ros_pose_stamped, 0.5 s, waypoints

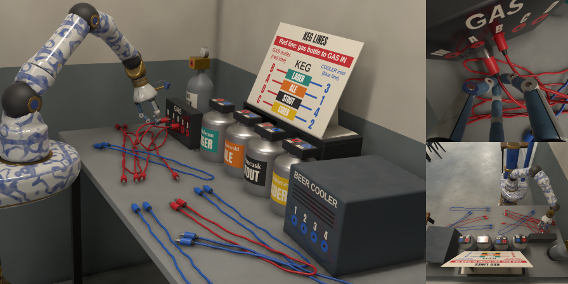R 585 260 837, 32 -16 -93, -76 -63 -15, 3, tips 0 -7 148, 13 7 148, -7 3 147. Base. Camera -203 -1610 1478, 46 82 -33, 88 -47 6
pose: {position: {x: 0.5850, y: 0.2602, z: 0.8375}, orientation: {x: 0.884, y: -0.430, z: 0.182, w: 0.002}}
gripper: {position: 0.0034}
thumb: {thumb_x: 0.0000, thumb_y: -0.0065, thumb_z: 0.1479}
index: {index_x: 0.0135, index_y: 0.0072, index_z: 0.1476}
middle: {middle_x: -0.0067, middle_y: 0.0031, middle_z: 0.1465}
base: {forward: 0.0000, left: 0.0000, turn_left: 0.000}

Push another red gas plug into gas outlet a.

pose: {position: {x: 0.5863, y: 0.2635, z: 0.8340}, orientation: {x: 0.884, y: -0.436, z: 0.170, w: 0.007}}
gripper: {position: 0.0000}
thumb: {thumb_x: 0.0000, thumb_y: 0.0005, thumb_z: 0.1442}
index: {index_x: 0.0049, index_y: 0.0028, index_z: 0.1436}
middle: {middle_x: -0.0017, middle_y: 0.0008, middle_z: 0.1436}
base: {forward: -0.0001, left: -0.0001, turn_left: 0.000}
